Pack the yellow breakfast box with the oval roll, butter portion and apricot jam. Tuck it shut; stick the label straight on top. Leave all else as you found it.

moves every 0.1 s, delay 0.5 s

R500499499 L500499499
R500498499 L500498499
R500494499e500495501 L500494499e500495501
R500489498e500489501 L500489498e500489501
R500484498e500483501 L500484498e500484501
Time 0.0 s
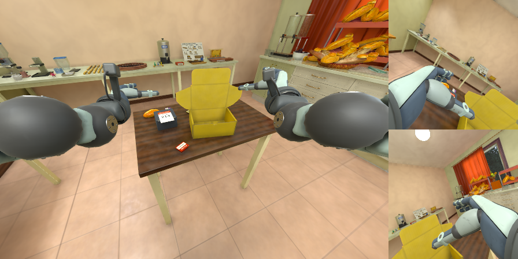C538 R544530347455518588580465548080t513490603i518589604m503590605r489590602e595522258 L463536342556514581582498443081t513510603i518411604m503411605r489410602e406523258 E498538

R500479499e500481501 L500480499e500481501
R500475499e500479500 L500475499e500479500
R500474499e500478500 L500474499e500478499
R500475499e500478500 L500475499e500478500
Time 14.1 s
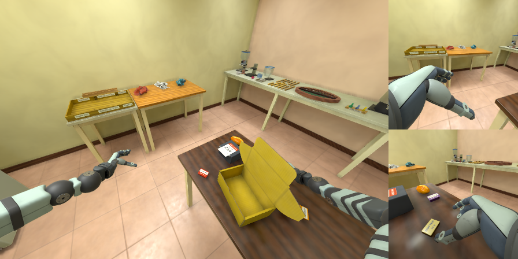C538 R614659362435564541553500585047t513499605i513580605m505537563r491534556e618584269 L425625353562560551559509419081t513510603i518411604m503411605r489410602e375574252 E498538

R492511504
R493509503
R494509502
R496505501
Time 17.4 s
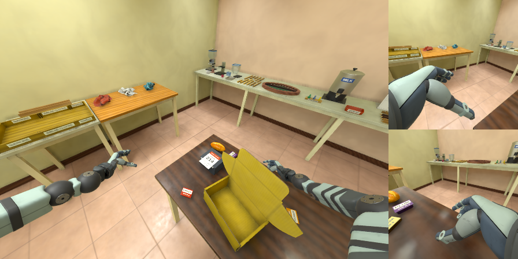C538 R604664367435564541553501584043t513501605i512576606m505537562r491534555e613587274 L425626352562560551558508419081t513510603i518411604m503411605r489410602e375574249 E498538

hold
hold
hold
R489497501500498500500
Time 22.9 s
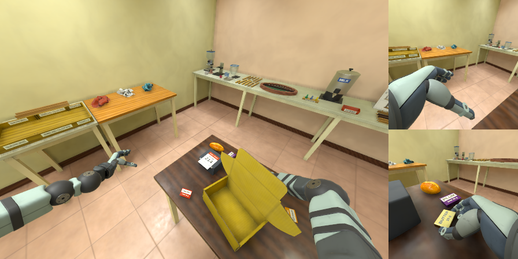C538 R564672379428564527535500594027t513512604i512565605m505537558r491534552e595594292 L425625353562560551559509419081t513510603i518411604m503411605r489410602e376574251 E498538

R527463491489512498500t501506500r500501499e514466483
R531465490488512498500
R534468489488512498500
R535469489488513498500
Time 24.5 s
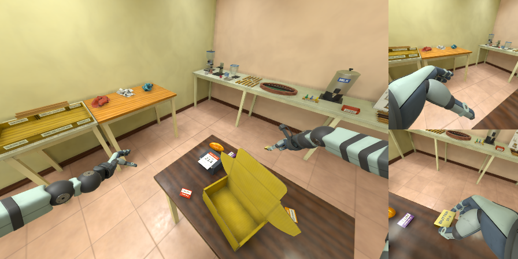C538 R602624368447581525574531559027t514512605i512565605m505537555r491535549e608552275 L425625353562560551559509419081t513510603i518411604m503411605r489410602e376574252 E498538

B461494537
B451492546
B447491548
B450492545
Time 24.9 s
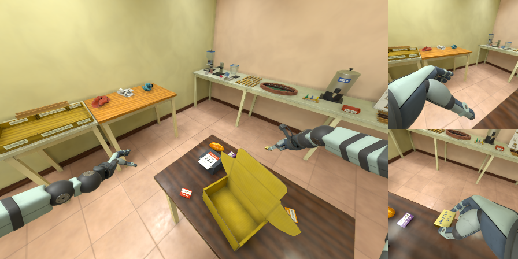C538 R602624368447581525574531559027t514512605i512565605m505537555r491535549e608552275 L425625353562560551559509419081t513510603i518411604m503411605r489410602e375574252 E498538

B461494537
B477496523
hold
hold
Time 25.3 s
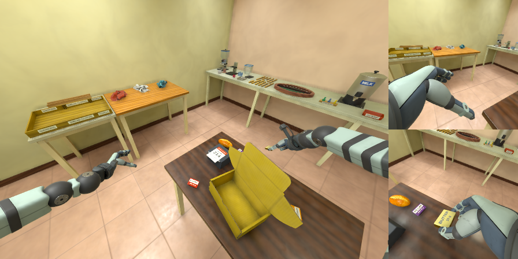C538 R602623368447581525574530559027t514512605i512565605m505537555r491535549e609551275 L425625352562559552559509419081t513510603i518411604m503411605r489410602e376574251 E498538

hold
hold
hold
L500497495
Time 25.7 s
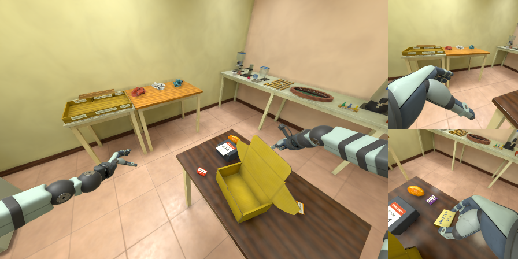C538 R602623370447581525574530559027t514512605i512565605m505537555r491535549e608552278 L425625354562559552559509419081t513510603i518411604m503411605r489410602e376574255 E498538

hold
hold
hold
hold
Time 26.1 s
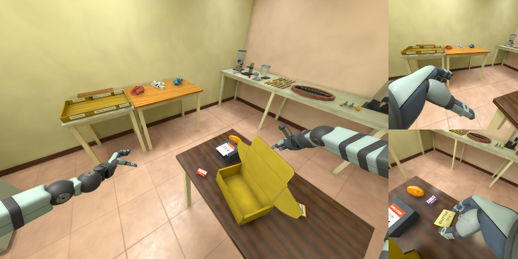C538 R602624368447581525574531559027t514512605i512565605m505537555r491535549e608552274 L425626352562560551559509419081t513510603i518411604m503411605r489410602e376574251 E498538

R500487497498502499500
R500475496495505499500
R495462494492507498500
R490454491490507497500
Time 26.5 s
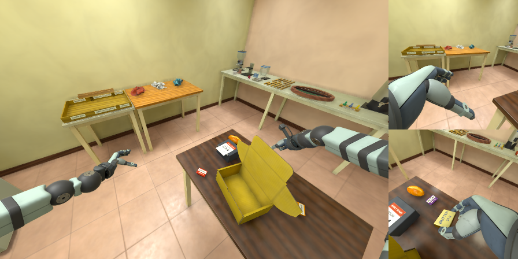C538 R602624368447581525574531559027t514512605i512565605m505537555r491535549e608552275 L425626353562560551559509419081t513510603i518411604m503411605r489410602e376574252 E498538

R485450487490507496500
R482451482491506496500
R477454478492505496500
R475458474492504496500
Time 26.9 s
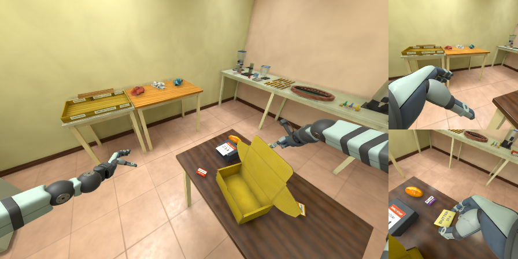C538 R602617367449583523577533554027t514512605i512565605m505537555r491535549e606548275 L425625353562560551559509419081t513510603i518411604m503411605r489410602e375574252 E498538

R472463472493503495500
R468468469494502494500
R465476466495502493500
R463483463496501492500
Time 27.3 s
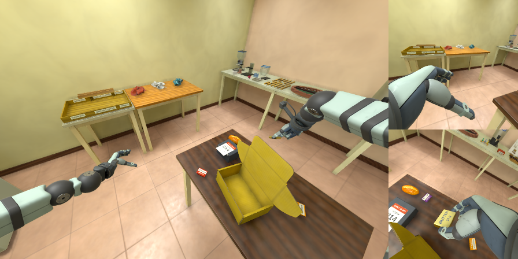C538 R596597361455588516584535542027t514512605i512565605m505537555r491535549e596535275 L425626353562560551559509419081t513510603i518411604m503411605r489410602e376574251 E498538

R463497463497500492500e481482484
R465511464498500492500e483486488
R470527469499501492500
R477539476500501492500
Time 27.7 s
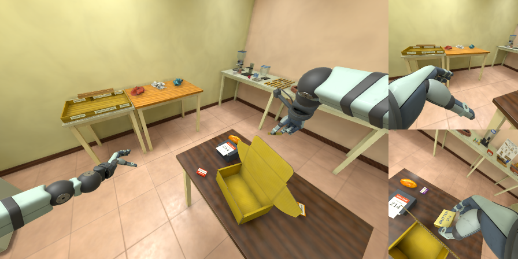C538 R583582349464593510589531534027t514512605i512565605m505537555r491535549e586523270 L425626353562560551559509419081t513510603i518411604m503411605r489410602e376574252 E498538

R484547483500501492500
R490551488500501493500
R495552493500501495500
R498552496500502496500
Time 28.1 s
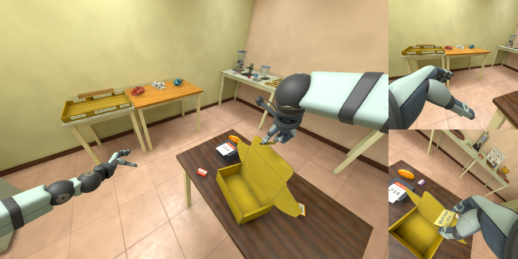C538 R568583334476597507592521532027t514512605i512565605m505537555r491535549e579516263 L425626353562560551559509419081t513510603i518411604m503411605r489410602e376574252 E498538

R502553498500502496500
R505553501500502496500
R507552503500502496500e487534537
R507552504501502496500
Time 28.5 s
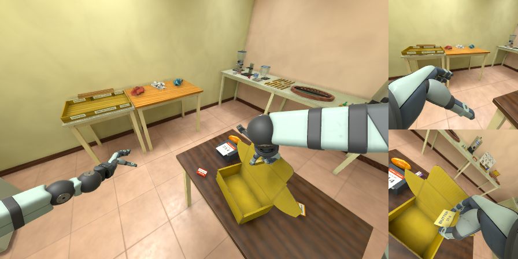C538 R562604328488599508595509531027t514512605i512565605m505537555r491535549e574517270 L425626353562560551559509419081t513510603i518411604m503411605r489410602e376574252 E498538

R508551503
R508549502500501499500
R508548501500501499500
R507545501
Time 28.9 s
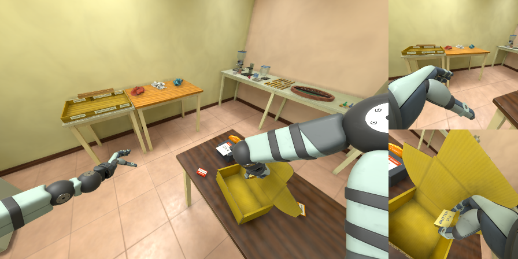C538 R563626328494600508596504529027t514512605i512565605m505537555r491535549e568526284 L425626353562560551559509419081t513510603i518411604m503411605r489410602e376574252 E498538

R505540500
R504534499
R503526494
R504518489
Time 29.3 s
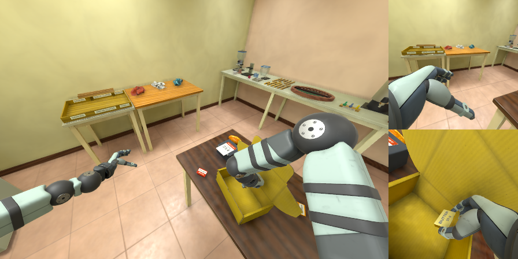C538 R566648329498600508596500527027t514512605i512565605m505537555r491535549e564542297 L425626353562560551559509419081t513510603i518411604m503411605r489410602e376574252 E498538

R505513484
R505510482
R505509483
R505508486
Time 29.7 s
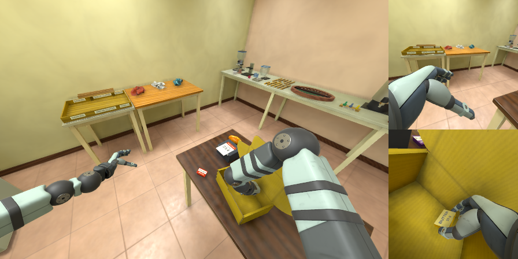C538 R567665330498600508596500526027t514512605i512565605m505537555r491535549e561556304 L425626353562560551559509419081t513510603i518411604m503411605r489410602e376574251 E498538

R504505491
hold
hold
hold
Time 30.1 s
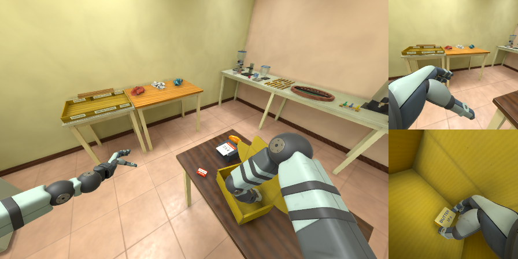C538 R569670324498600508596500526027t514512605i512565605m505537555r491535549e561561305 L425626353562560551559509419081t513510603i518411604m503411605r489410602e376574252 E498538

hold
Rt498507499
hold
hold
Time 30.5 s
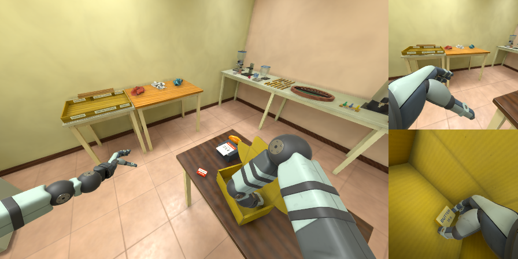C538 R570672321498600509596500526027t515511605i512565605m505537555r491535549e562563306 L425626353562560551559509419081t513510603i518411604m503411605r489410602e376574252 E498538

hold
hold
hold
E499501
E484508
